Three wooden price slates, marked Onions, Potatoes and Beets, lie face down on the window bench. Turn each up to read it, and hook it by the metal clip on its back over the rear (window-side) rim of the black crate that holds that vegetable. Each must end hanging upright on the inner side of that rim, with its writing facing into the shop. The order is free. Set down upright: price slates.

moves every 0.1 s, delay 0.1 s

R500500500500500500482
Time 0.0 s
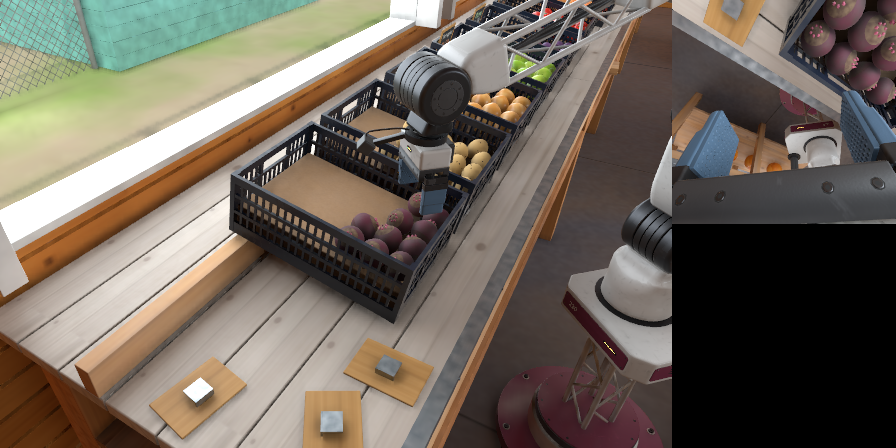C536 R533627439500600500476500597094e674537495

R499503499500503500500
R499507497500507500500
R498515494500514500500
R496522491500521500500
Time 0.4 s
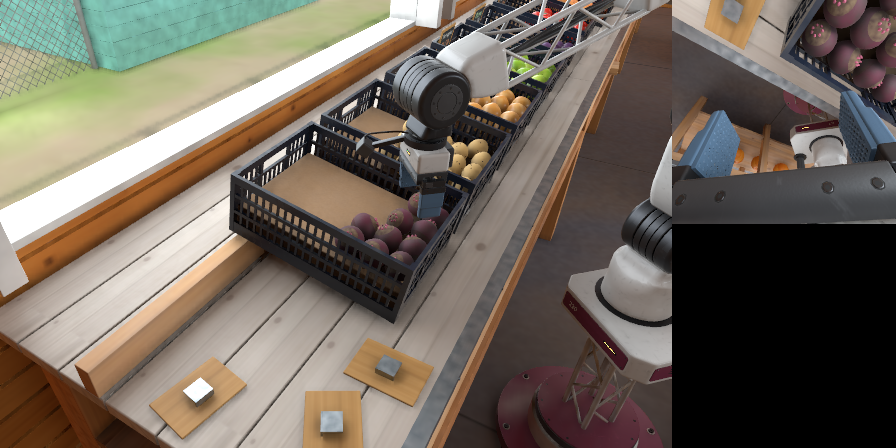C536 R533630438500600500486500599077e672538494

R495530487500528500500
R494536485500534500500
R494540484500537500500
R494541483500538500500
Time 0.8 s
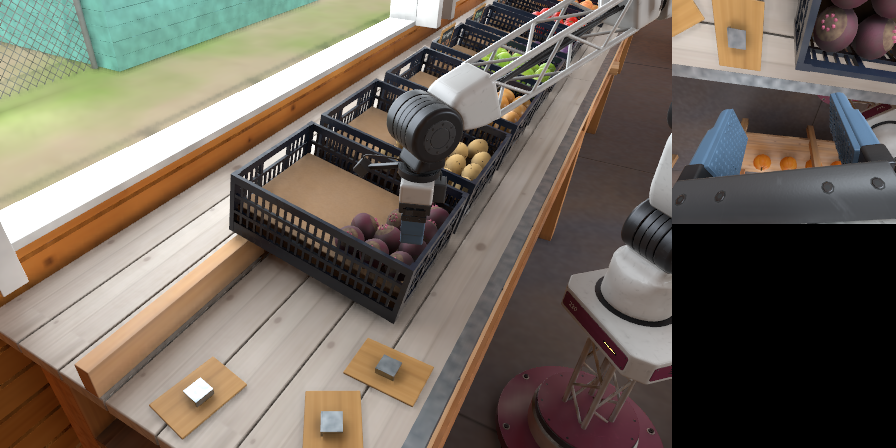C536 R530645432500600500533500594076e665540490

R494541482500539500500
R494541483500539500500
R494541483500539501500
R494540483500539501500
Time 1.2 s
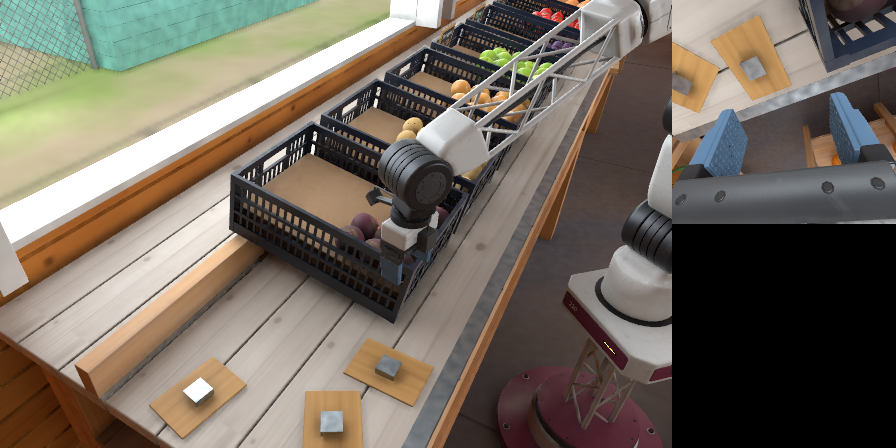C536 R528660426501600500575499566076e658544486

R493541483499539500500
R493541483499539500500
R493540483500539501500
R494541483500538500500
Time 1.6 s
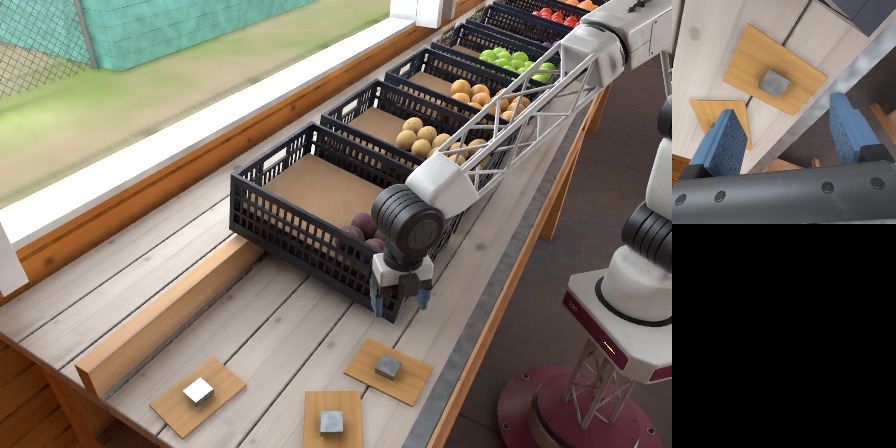C536 R525680417500600500600500507076e645551478

R494540484500536500500
R494539485500534500500
R496535488500528501500
R497531492500521501500
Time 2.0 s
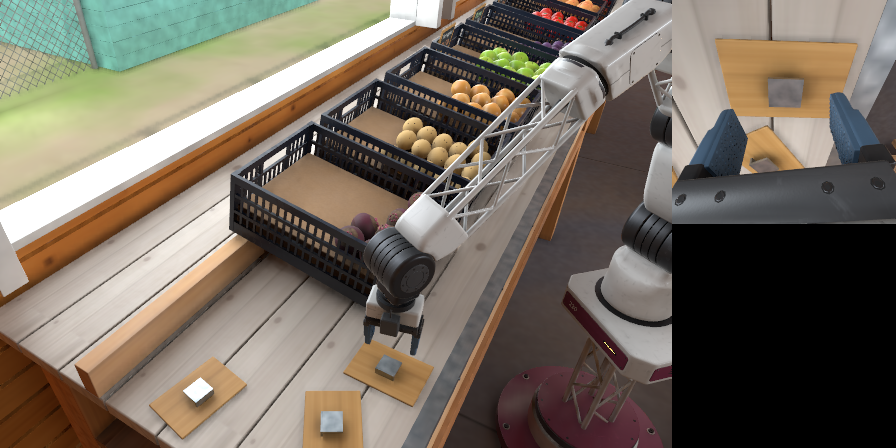C536 R522696411500600500591500460076e636557471

R498522495500513500500
R499515497500506500500
R500507499
R500502500
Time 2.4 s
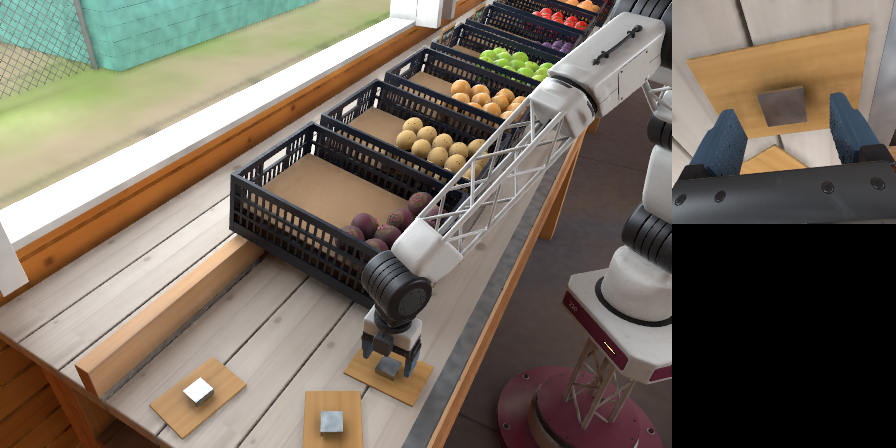C536 R522703410500600500586500449076e633560469

hold
hold
R500505500
R500510500
R500513500
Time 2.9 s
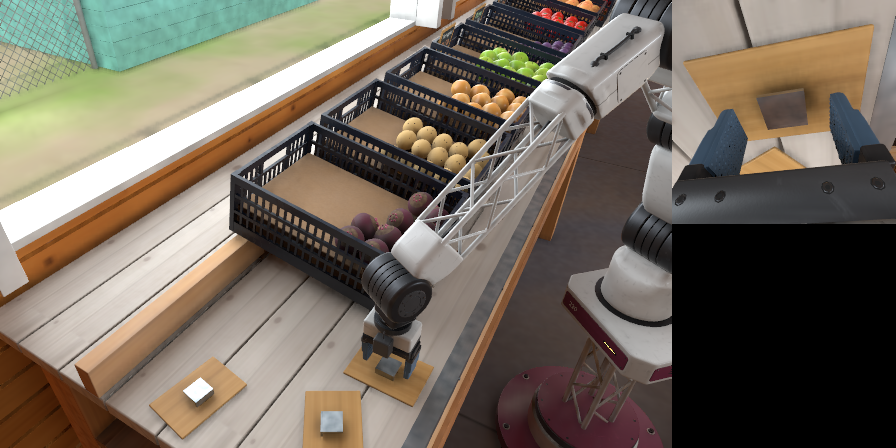C536 R522705410500600500586500449076e632561468

R500512500
R500508500
hold
hold
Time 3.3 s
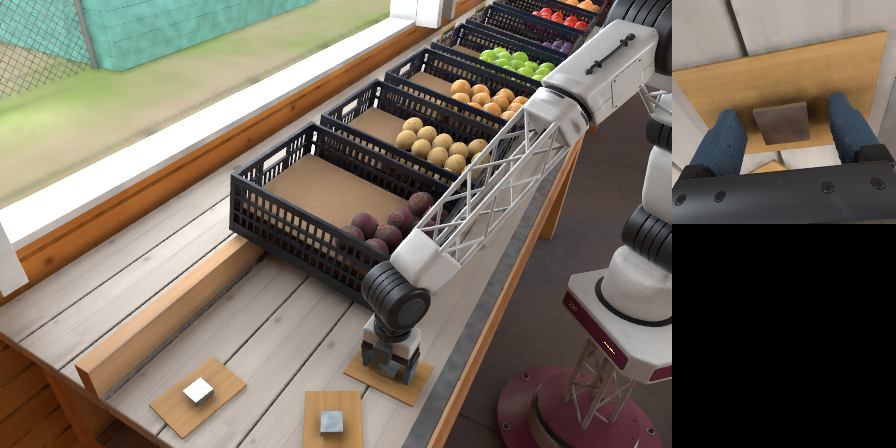C536 R522709410500600500586500449076e630562467

R500500500500500500460
R500500500500500500460
R500500500500500500460
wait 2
R500500500500500500460
R500500500500500500460
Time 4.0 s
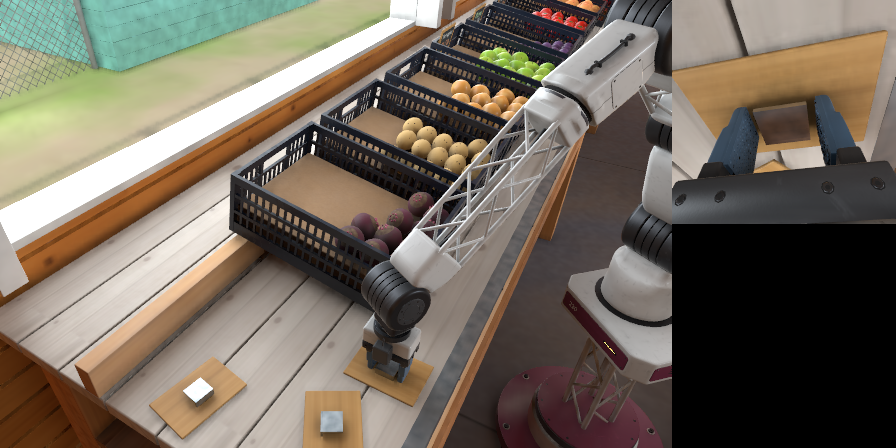C536 R522709410500600500586500449046e630562467

R500500500500500500490
R500500500500500500490
R500500500500500500490
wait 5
R500496500
R500491500
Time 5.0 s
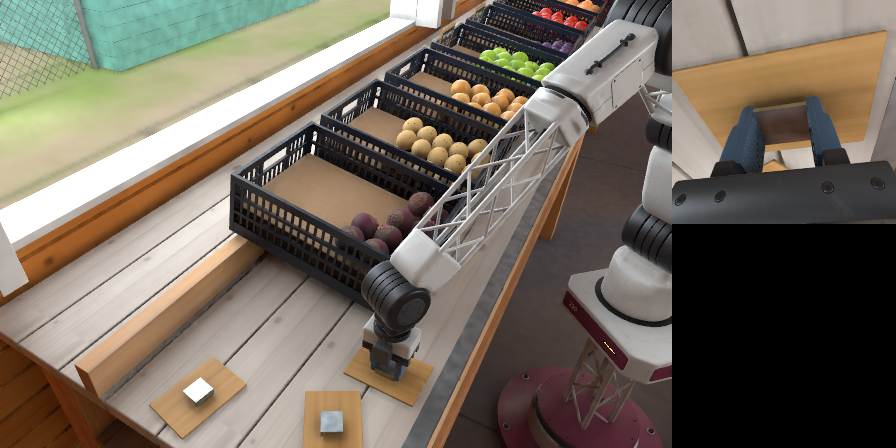C536 R522709410500600500586500449039e630562467

R502485499500498500500
R504482499500494500500
R508483498500486500500
R513487496500478500500
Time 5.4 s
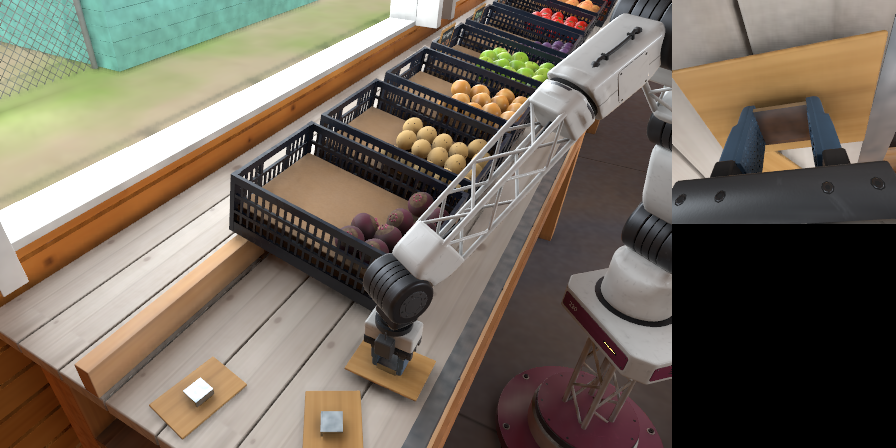C536 R523703409500600500588500452039e633560469

R518493494500470500500
R522497494500465499500
R523499494500462499500
R523500494500462500500
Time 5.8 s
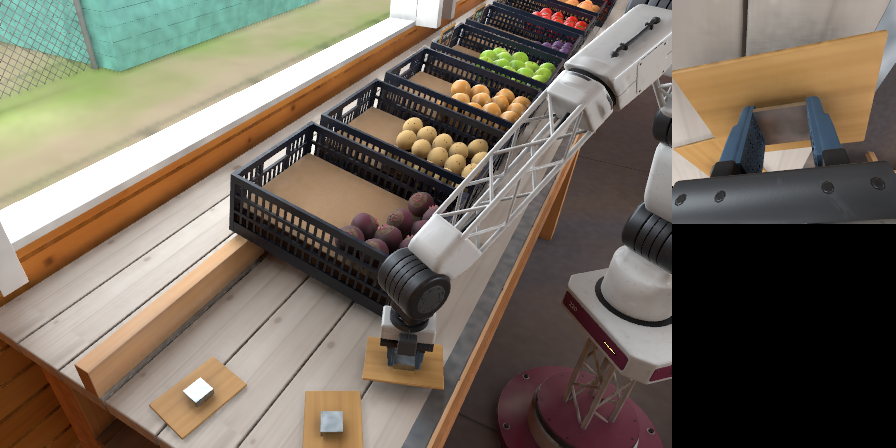C536 R531699407500600500600500499039e641556470

R524501493500462500500
R523499493500461500500
R523500494500462499500
R522500494500463500500
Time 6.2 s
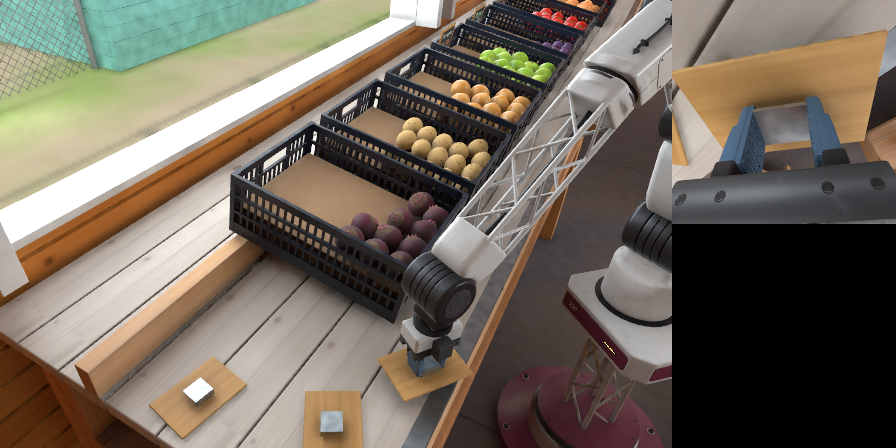C536 R541700404500600500585500553039e647554470

R519503494500469500500
R515507496500476500500
R509511498500484499500
R505513499500492500500
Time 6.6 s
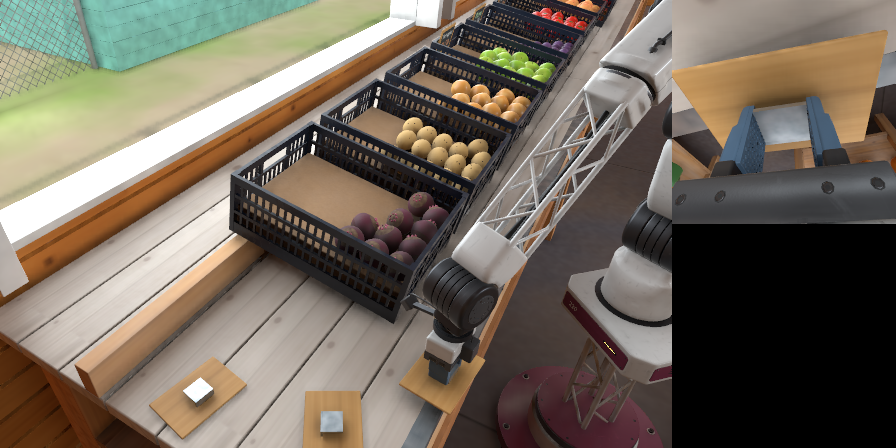C536 R548701402500600500558500582039e649553470

R502515499500497500500
R501513499
R500510500
R500506500500500500517
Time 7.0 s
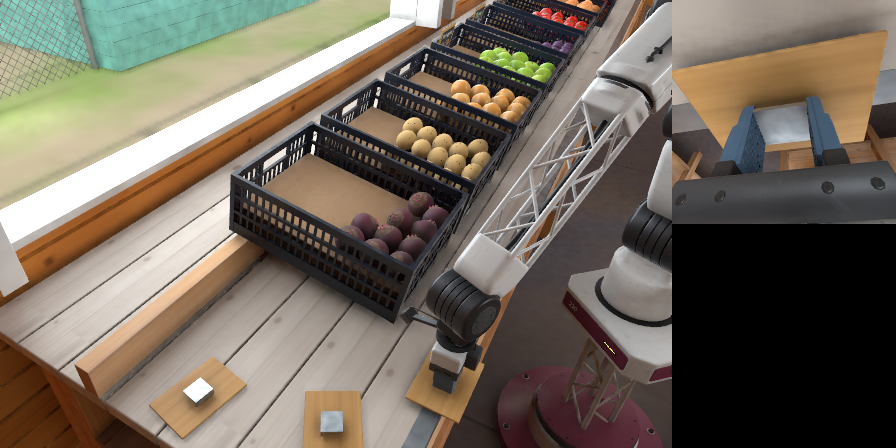C536 R549707402500600500551500586039e647555468

R500503500
R500501500
hold
hold
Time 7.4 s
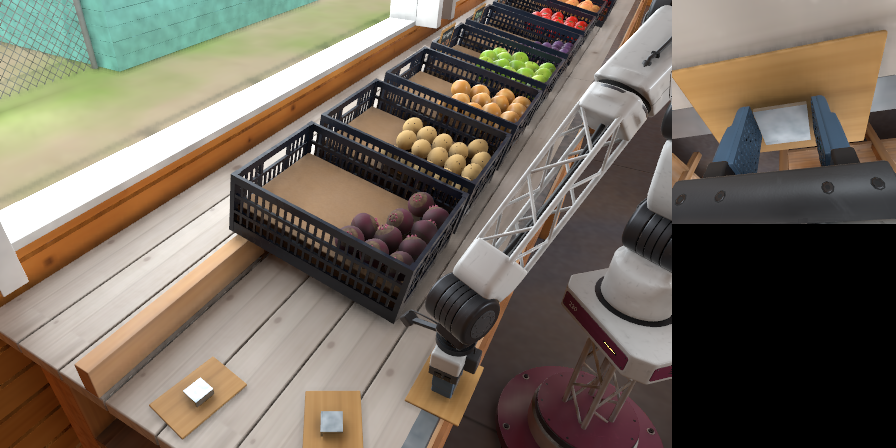C536 R549709402500600500551500586056e647555468

hold
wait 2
R500496500
R501492500500499501500
R503488498502496504500
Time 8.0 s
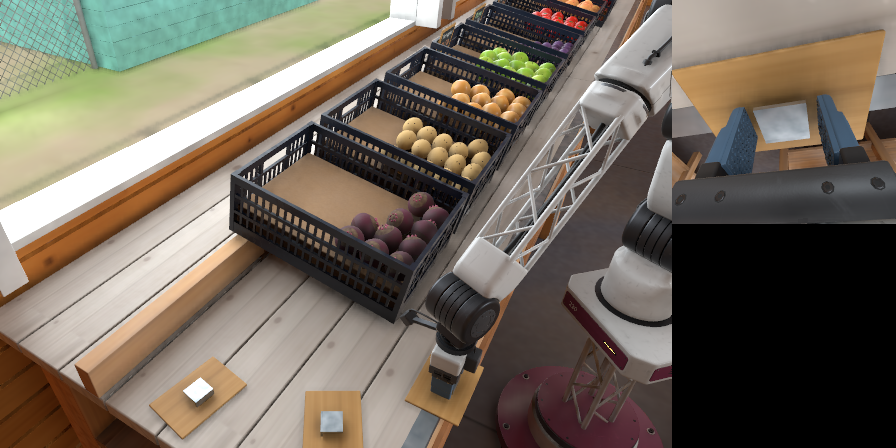C536 R549707402500600500551500586056e647555468

R506488496505491507500
R511490493510486511500
R515494491513482514500
R518497489516478516500
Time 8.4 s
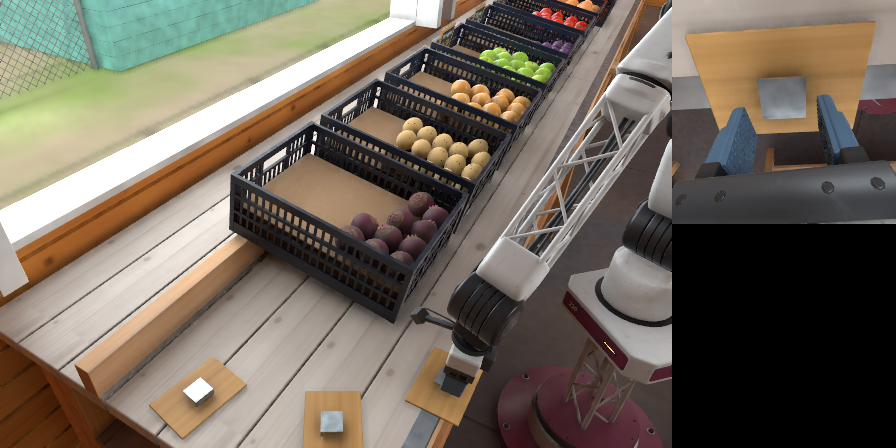C536 R554703399484598511534495594056e655552467

R519498489518477516500
R520499488520478516500
R519499488522478515478
R515500491524479514500
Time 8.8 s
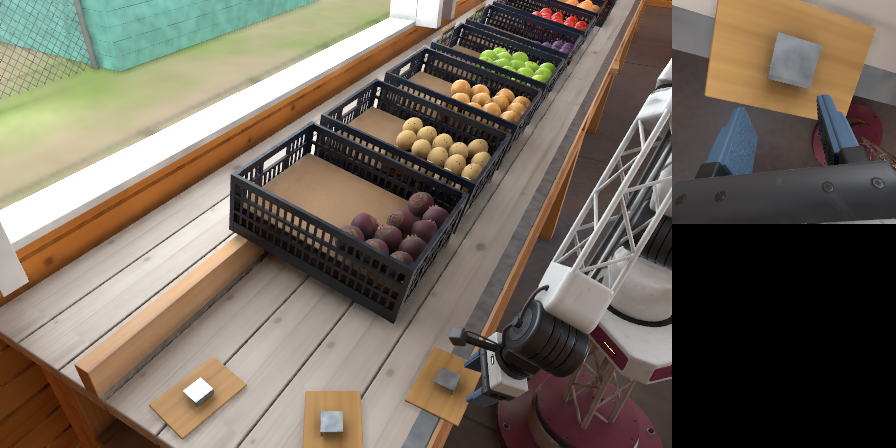C536 R562702395456585528505472596056e663552463

R511502494526481513500e504507478
R506506497527483512500
R502507499528484512500
R499508500529485511500
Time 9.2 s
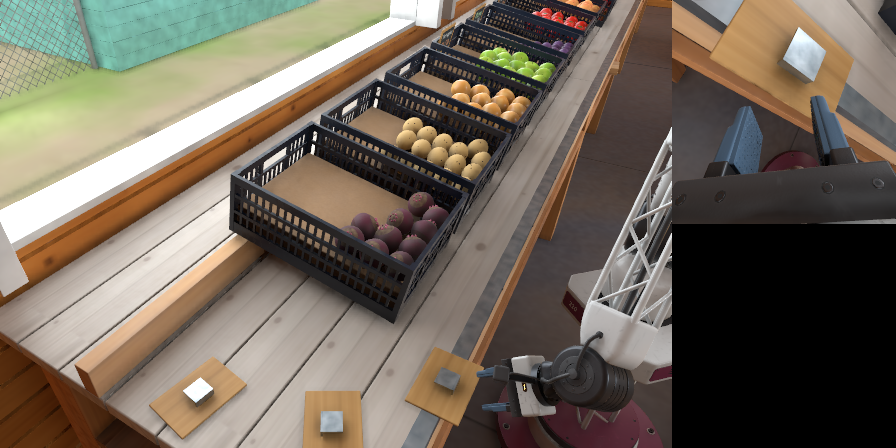C536 R565704393433561542490437577034e663556453

R498508501530487510500
R498508501531490510500
R498509501532492510500
R498508501532494509500
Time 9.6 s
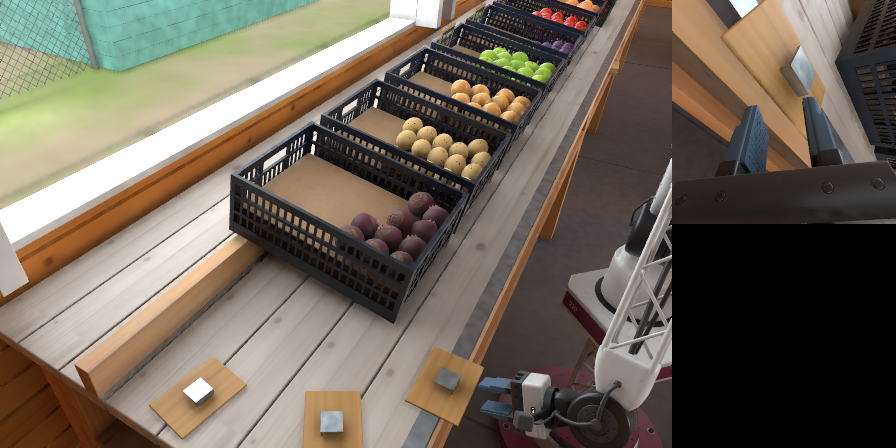C536 R564707393419529550491409539034e658565441

R497508503530495508496
R493507505525497506500
R488505508518499505500
R484502510510500503500
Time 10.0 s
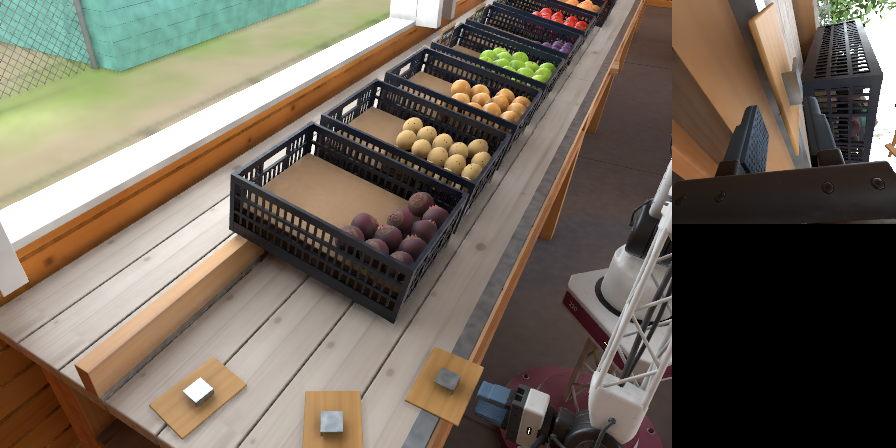C536 R562710394414505551498400507030e653572434

R484501510505500501500
R487500509
R491500506
R495500503
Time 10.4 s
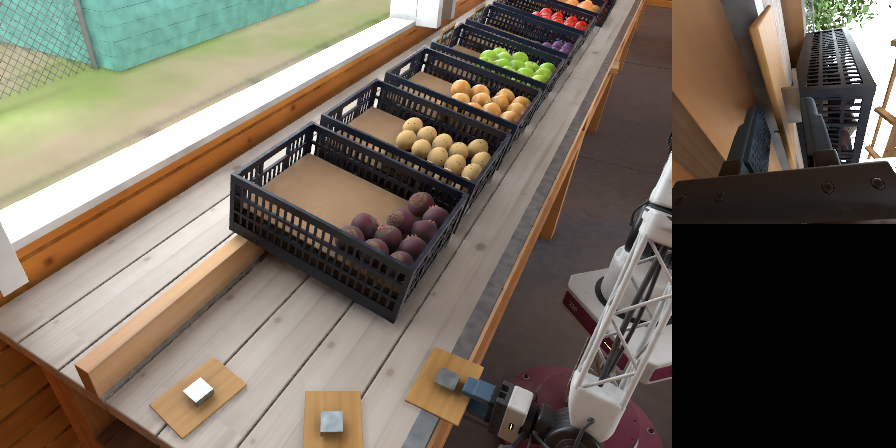C536 R556710398414500551500400500030e647574433

hold
hold
hold
R500500500500500500470
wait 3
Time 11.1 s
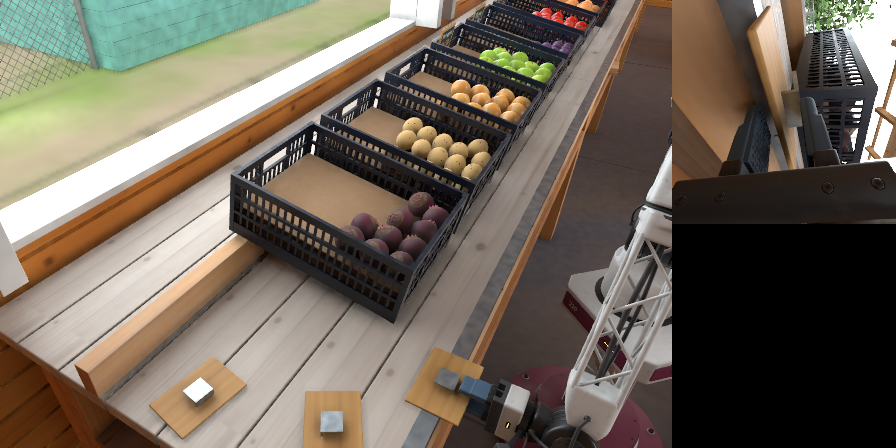C536 R555710399414500551500400500023e647574434

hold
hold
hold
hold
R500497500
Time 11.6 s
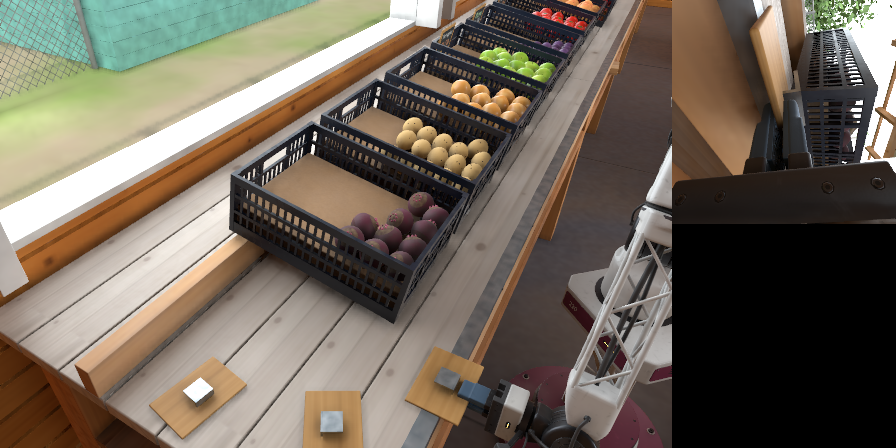C536 R555710399414500551500400500004e647574434

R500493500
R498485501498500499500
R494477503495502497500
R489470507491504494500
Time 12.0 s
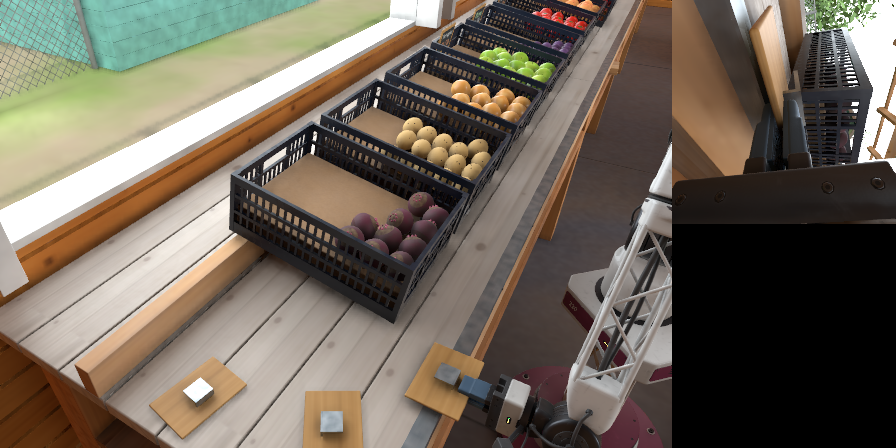C536 R554704399415503552498400503005e650570438

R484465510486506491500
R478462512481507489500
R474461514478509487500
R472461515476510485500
